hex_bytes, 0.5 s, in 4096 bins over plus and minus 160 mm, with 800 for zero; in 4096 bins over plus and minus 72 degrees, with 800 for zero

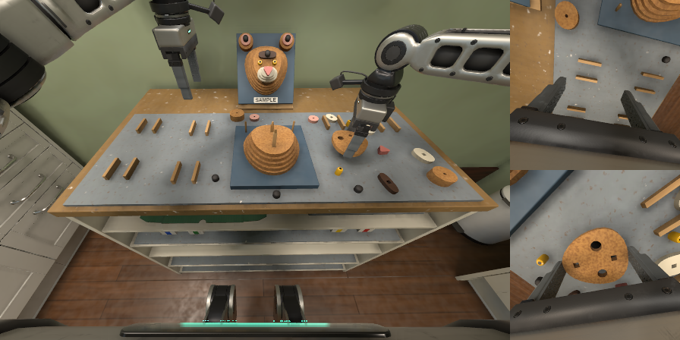R 258 301 357, 0 100 0, 39 0 92, 98. L -160 191 443, 0 100 0, 0 0 -100, 90. Base. Head 0 50. Camera 351, 0 77 64, 100 0 0

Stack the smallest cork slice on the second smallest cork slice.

C7D58A4517F98016B63208008008008008008002F6800800800800800
